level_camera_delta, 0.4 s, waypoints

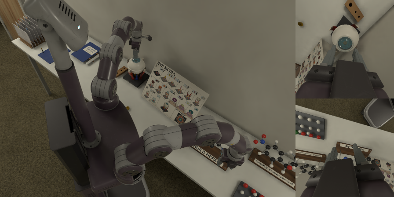R 423 1043 389, 1 100 0, -97 0 24, 52. L -40 1030 1164, -1 100 -1, 17 2 99, 55. Base. Camera 1275, 3 80 60, 100 -4 0

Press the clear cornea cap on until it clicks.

R500500499500500499500 L500473500500499500525 B499499500
